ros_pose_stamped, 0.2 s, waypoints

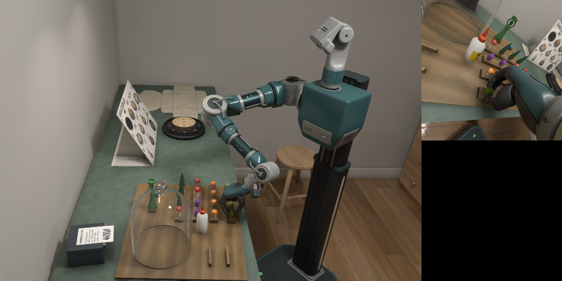R 450 -48 53, 0 -1 -100, 57 -82 0, 18, tips 16 31 124, 24 64 125, 6 63 125, -10 41 62, -21 39 56. Base. Camera 1236 729 965, -57 -67 -49, -78 62 6
pose: {position: {x: 0.4501, y: -0.0483, z: 0.0528}, orientation: {x: 0.954, y: 0.300, z: -0.003, w: 0.002}}
gripper: {position: 0.0178}
thumb: {thumb_x: 0.0155, thumb_y: 0.0309, thumb_z: 0.1237}
index: {index_x: 0.0235, index_y: 0.0639, index_z: 0.1252}
middle: {middle_x: 0.0064, middle_y: 0.0634, middle_z: 0.1255}
ring: {ring_x: -0.0096, ring_y: 0.0405, ring_z: 0.0622}
little: {little_x: -0.0208, little_y: 0.0395, little_z: 0.0559}
base: {forward: 0.0000, left: 0.0000, turn_left: 0.000}

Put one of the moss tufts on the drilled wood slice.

pose: {position: {x: 0.4494, y: -0.0673, z: 0.0854}, orientation: {x: 0.957, y: 0.291, z: -0.003, w: 0.002}}
gripper: {position: 0.0030}
thumb: {thumb_x: 0.0155, thumb_y: 0.0378, thumb_z: 0.1227}
index: {index_x: 0.0229, index_y: 0.0592, index_z: 0.1241}
middle: {middle_x: 0.0063, middle_y: 0.0591, middle_z: 0.1242}
ring: {ring_x: -0.0096, ring_y: 0.0405, ring_z: 0.0592}
little: {little_x: -0.0200, little_y: 0.0389, little_z: 0.0545}
